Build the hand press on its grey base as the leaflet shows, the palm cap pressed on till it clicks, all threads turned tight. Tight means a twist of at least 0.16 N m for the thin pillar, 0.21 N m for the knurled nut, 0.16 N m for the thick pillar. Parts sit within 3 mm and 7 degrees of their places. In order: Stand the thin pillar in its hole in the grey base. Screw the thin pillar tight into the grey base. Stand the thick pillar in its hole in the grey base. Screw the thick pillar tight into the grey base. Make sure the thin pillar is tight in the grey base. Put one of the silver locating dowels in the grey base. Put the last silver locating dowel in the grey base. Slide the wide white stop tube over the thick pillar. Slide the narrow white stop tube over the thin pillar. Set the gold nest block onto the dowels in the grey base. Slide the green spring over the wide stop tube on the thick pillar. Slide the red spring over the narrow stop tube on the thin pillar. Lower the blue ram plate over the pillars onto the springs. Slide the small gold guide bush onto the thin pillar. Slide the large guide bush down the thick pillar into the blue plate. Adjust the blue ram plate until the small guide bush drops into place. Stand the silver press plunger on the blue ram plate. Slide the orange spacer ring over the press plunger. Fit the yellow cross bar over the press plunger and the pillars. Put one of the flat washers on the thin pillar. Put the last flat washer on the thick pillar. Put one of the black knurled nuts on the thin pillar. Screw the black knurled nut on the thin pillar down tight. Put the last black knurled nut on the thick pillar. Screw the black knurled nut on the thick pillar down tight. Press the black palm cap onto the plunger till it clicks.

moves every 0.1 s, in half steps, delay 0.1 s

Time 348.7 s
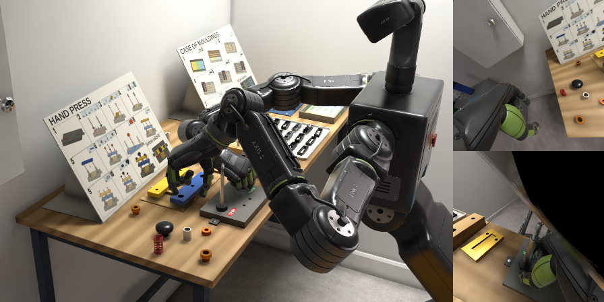C525 R514697609518591538591500458016t515525624i515569625m506544574r490540566l479539560e542639638 L483649514500600501600500490026t515482624i515425625m506457574r490460566l478461560e543635453

R498498505500560500500t500504500i500495500
R497498508501592502500t501500500i500499500
R496500511499610503500t501508498i501491498m500500499r500500499l500500499e530510605
R499500512498612501500t503517495i503482494m500500497r500500497l501500497e549504623
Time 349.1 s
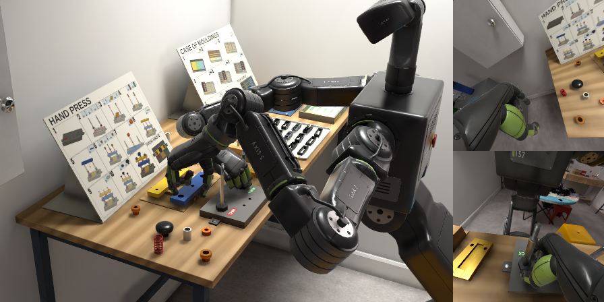C525 R513697610534591526559501419014t514527624i515568626m506544574r490540566l479539560e546642652 L483649514500600501600500490026t515482624i515425625m506457574r490460566l478461560e543635453

R501498511498612501500t503522493i504477492e569504631
R503498512498614501500m500500497r500500497e579502629
R505498511498614501500t503522493i503477492m500500497r500500497l501500498e596494623
R507498510498608501500m500500497l501500498e593482602
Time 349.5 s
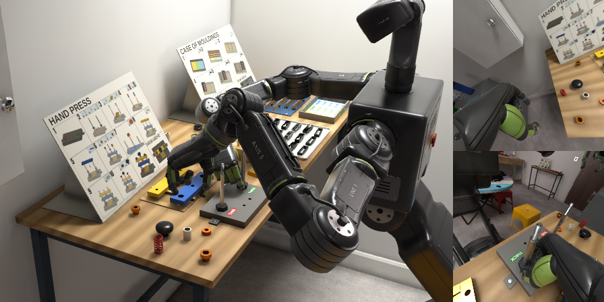C525 R513697611542591493480501402011t514529624i517566625m506544570r490540562l479539557e562642679 L483649514500600501600500490026t515482624i515425625m506457574r490460566l478461560e543635453

R507496506498578501500m500500497r500500497l500500498
R506498504498548501500t504521493m500500497r500500497l500500498
R504498503498532501500
R505498502499528503500m500500497r500501497l500501498
